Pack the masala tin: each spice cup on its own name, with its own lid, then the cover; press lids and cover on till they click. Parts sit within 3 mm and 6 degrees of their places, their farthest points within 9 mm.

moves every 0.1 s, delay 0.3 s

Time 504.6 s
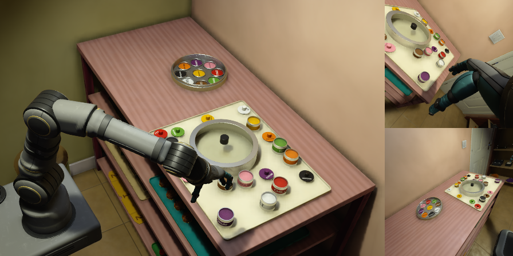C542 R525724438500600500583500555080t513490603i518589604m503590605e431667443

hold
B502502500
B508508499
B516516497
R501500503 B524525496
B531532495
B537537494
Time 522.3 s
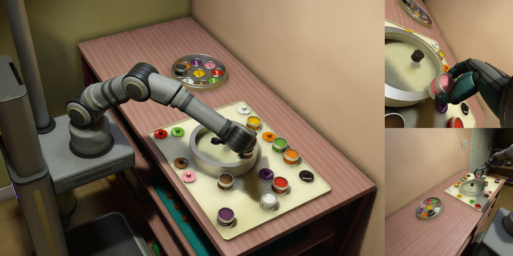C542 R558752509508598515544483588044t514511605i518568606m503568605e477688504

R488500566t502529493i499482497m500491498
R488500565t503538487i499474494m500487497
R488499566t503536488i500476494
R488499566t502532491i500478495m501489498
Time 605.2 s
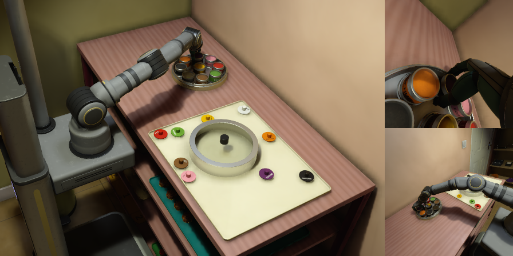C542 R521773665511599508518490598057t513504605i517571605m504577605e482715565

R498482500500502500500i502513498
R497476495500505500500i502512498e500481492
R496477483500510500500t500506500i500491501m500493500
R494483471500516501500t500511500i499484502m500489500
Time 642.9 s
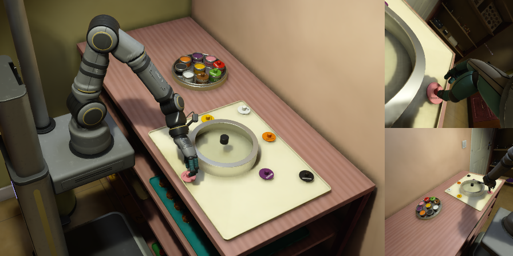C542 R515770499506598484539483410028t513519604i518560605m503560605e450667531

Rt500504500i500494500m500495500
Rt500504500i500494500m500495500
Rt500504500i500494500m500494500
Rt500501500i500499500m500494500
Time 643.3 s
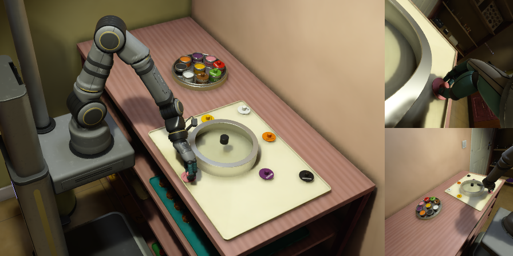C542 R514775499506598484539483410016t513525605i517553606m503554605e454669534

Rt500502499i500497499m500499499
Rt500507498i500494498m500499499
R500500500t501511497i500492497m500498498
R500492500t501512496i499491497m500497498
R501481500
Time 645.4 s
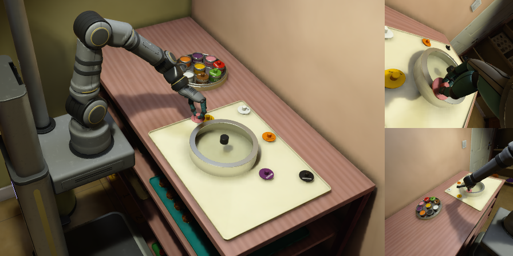C542 R522756555515598490583482448009t513527605i518548606m503549605e442666533

R506500562501481500500
R506500562501480500500
R507499562501480500500
R507499563501481500500
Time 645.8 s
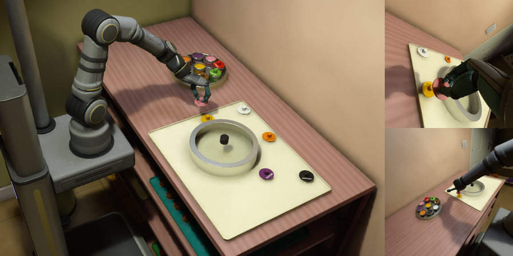C542 R525756577517598493593482469009t512527604i518548606m504549605e446668541

R507500562501481500500
R507500562500481500500
R507500562501481500500
R507499562501481500500
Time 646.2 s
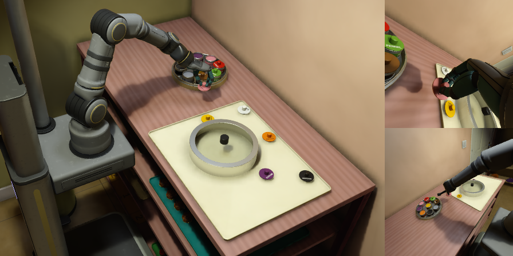C542 R528756600518598498598482492009t512527604i518548606m504549605e450672549

R508499562501481500500
R508499561501481500500t503512496
R508500561501481500500
R507500562501480500500
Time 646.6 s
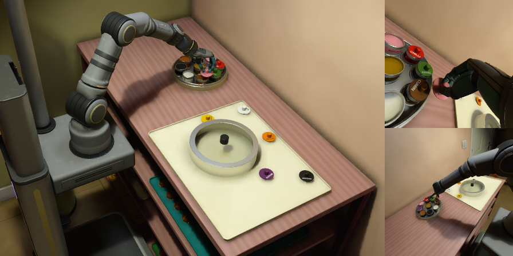C542 R531756623517598502597483516009t512527604i518548606m504549605e456678557

R508501560501481499500
R508503556501482499500
R507506546501486499500
R505508533501489500500
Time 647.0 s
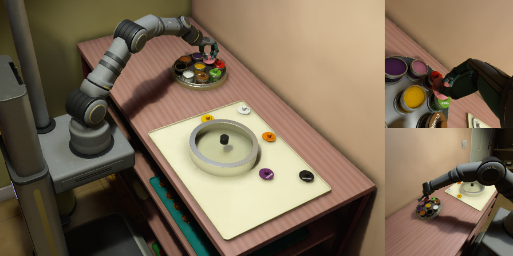C542 R534757646516599506591483538009t513527604i518548606m504549605e464689565

R504506518
Rt501510498i499493498m500497499
R501500501t501508498i500494498m500498499
hold
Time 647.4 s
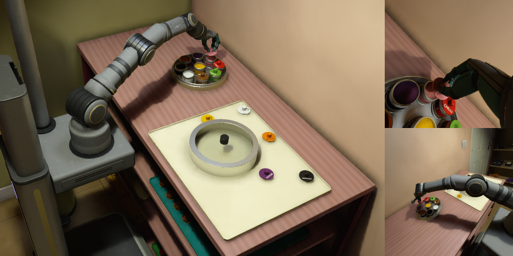C542 R536759662515598509583483553009t514527604i518548606m504549605e470707573

hold
hold
hold
R500498498
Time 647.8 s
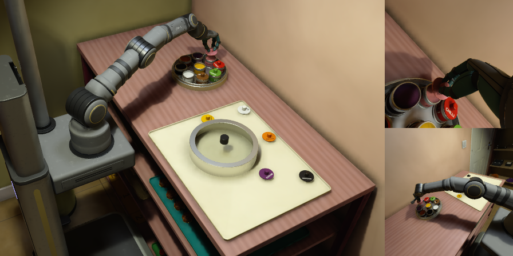C542 R537760663515598509582482554009t513527605i518548606m504549605e470710574

hold
hold
hold
R502508499499499502500
R502515499499499503500
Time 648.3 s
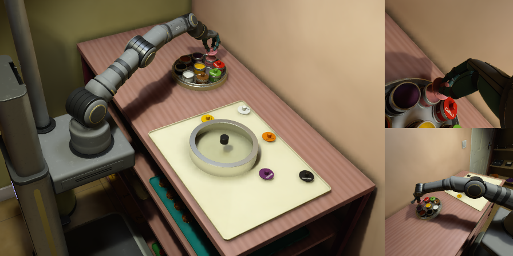C542 R537759663515598510582482554009t513527605i519548606m504549605e470709574

R503518498499500503500
R502515499
R501512499
R500512499
R500512499
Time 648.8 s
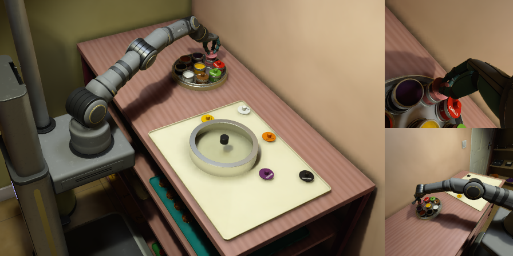C542 R537764663512599509582485555009t513527605i519548606m504549605e471712575

R500515499
R501515499t501509497i499493497m500496499
R501514500t500510497i499491497
R501509500m500495498
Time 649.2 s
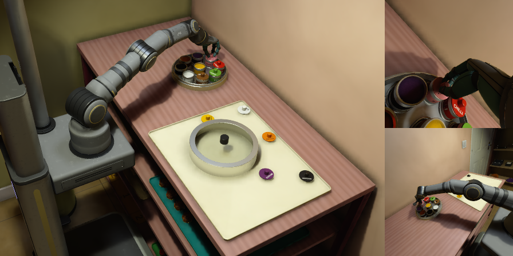C542 R537767663512599509583485554009t513528604i519549606m504549605e471714575

R501503500
R502498500
R502495500
R501494500
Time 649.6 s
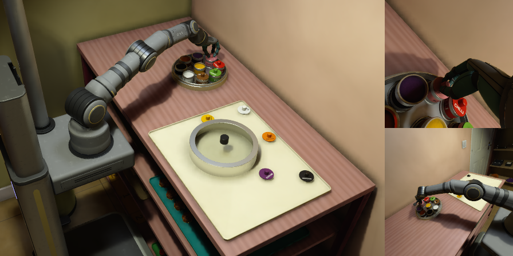C542 R537767662512599509582485554008t513529604i519549606m503550606e471714575

Ri499494498m500497499
R500497499t501508498i499495498
hold
hold
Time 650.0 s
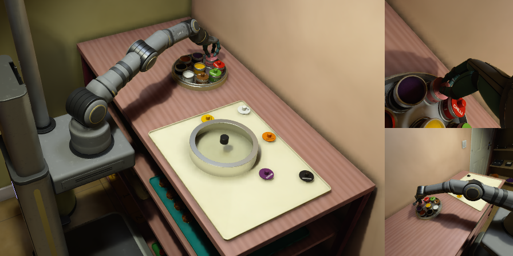C542 R537766663512599508583486555008t513528604i519548606m503549605e471714575

hold
R500501499
R500503499t501506498i499496499m501498499
R500504499t500502500i500499500m500499500
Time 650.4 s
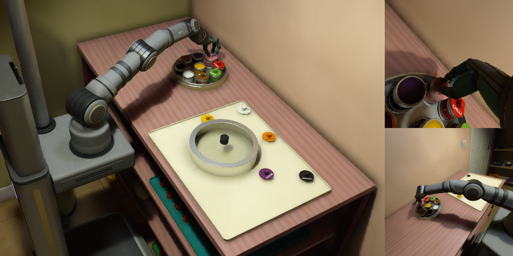C542 R537766663512599508583485555008t512528604i519548606m503550605e471713575

R501503499t500499500i500501500m500501500
Rm500501500
R501500499t500497500i500501500m500502500
R500493496t500496500i500502499m500502499
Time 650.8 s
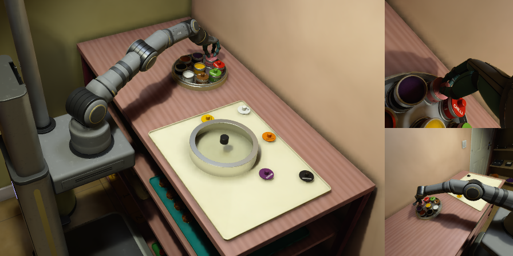C542 R537767663512599508583485554009t513528604i519549606m503550606e471714575

R500484490500502501500t500493500i500507499m500506499
R500481474499504501500t500491500i499511499m500508500
R500485458499507502500t500495500i499508500
R500491445498509502500i499503500e496446468
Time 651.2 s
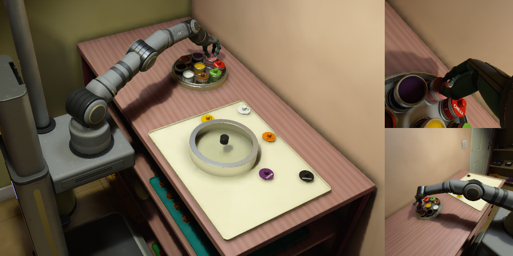C542 R537766662512599508583485555013t513526604i519551606m503552606e471713575

R500495440498510502500e493452467
R499498438498510503500
R499499438498510503500
R499499438498510503500
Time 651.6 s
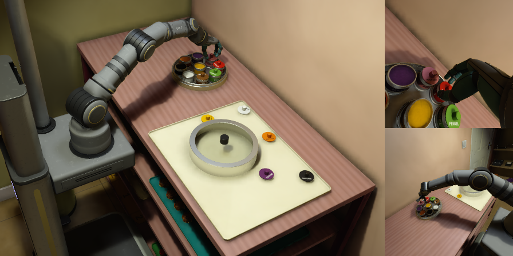C542 R537761650511599507587487548028t513519604i518560605m503560605e470697567

R499500439498510503500
R499500439498510503500
R500500439498510503500m501500500
R500500439498510503500
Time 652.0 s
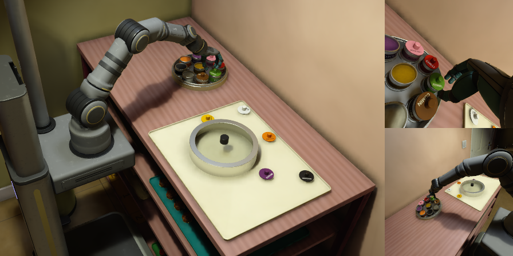C542 R535760628509600504592490537028t513519604i518560605m503560605e466683556

R500501439498510503500
R500504440499510503500
R500508440499510503500
R500513443499509503500
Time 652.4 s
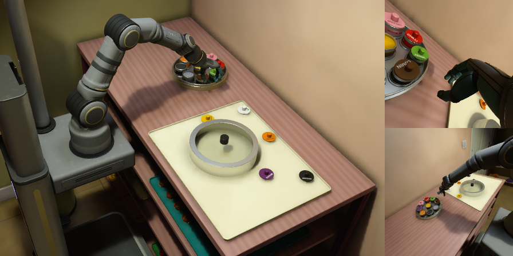C542 R534760606506600502596494526028t513519604i518560605m504560605e460675547

R500517449499508503500
R500519459499507502500
R500519470499506502500
R500513483
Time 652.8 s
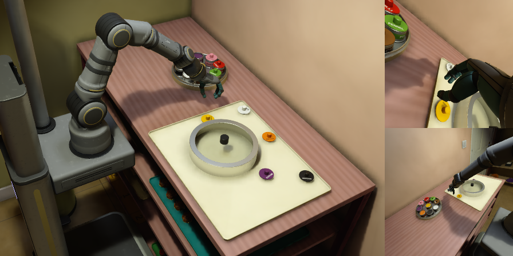C542 R533763584502600501599498514028t513519604i518560605m504560605e455671540

R500506492
hold
hold
hold
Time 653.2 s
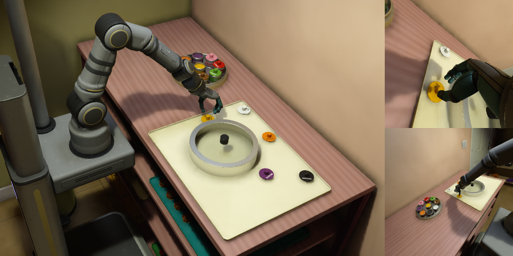C542 R533769572500600500600500507028t513519604i518560605m504560605e455670539

hold
hold
R501500500
R501500501
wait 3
R500508499
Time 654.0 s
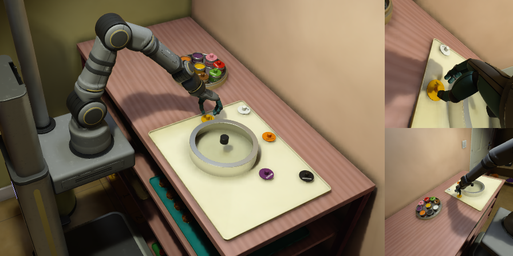C542 R532770572500600499600500506028t513519604i518560605m504560605e455670539

R500515499t500502500i500498500m500497500
R500518499t500504500i500496500m500494500
R500514500t500504500i500496500
R500508500t500504500i500496500m500494499
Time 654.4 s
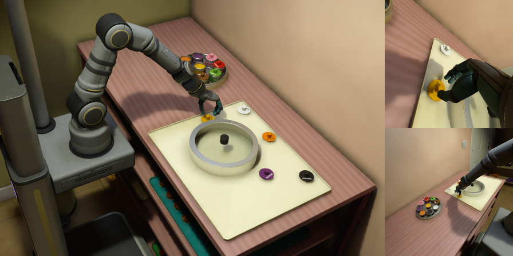C542 R532771572500600499600500506028t513519604i518560605m504560605e455671540

Rt500504500i500496500m500494499
Ri500496500m500495500
Rt500504500i500495500m500496500
Rt500502500i500495500m500496500
